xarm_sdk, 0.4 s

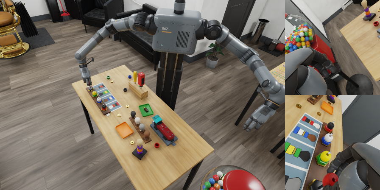R 155 -653 93, 0 0 -100, 87 49 0, 23, tips 17 27 123, 25 66 124, 6 67 125, -13 42 57. L 517 470 284, 0 0 -100, -77 64 0, 58, tips 17 -10 124, 27 -84 125, 6 -85 125, -13 -40 66. Base. Camera 1205 -7 1064, -71 -13 -69, -19 98 1
right.set_servo_cartesian([154.9, -653.4, 93.2, -179.8, -0.1, 119.3])
right.set_gripper_position(202)
right.move_thumb(16.9, 27.1, 123.2)
right.move_index(25.2, 65.7, 124.2)
right.move_middle(5.6, 67.1, 124.5)
right.move_ring(-13.5, 42.1, 56.7)
left.set_servo_cartesian([517.3, 470.0, 284.1, -179.9, -0.1, -129.7])
left.set_gripper_position(515)
left.move_thumb(16.6, -9.5, 124.0)
left.move_index(26.9, -83.7, 124.8)
left.move_middle(5.6, -84.6, 124.8)
left.move_ring(-13.1, -39.9, 66.2)
base.move(0.0, 0.0, 0.0)

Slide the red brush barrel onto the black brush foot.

right.set_servo_cartesian([154.5, -653.2, 83.2, -179.8, -0.1, 119.3])
right.set_gripper_position(74)
right.move_thumb(17.9, 40.4, 120.0)
right.move_index(24.8, 59.7, 122.7)
right.move_middle(5.6, 58.1, 121.5)
right.move_ring(-13.5, 43.1, 56.7)
left.move_thumb(16.6, -9.6, 124.0)
left.move_index(26.9, -83.9, 124.8)
left.move_middle(5.6, -85.1, 124.9)
left.move_ring(-13.3, -40.2, 65.7)
base.move(0.1, 0.0, 0.0)
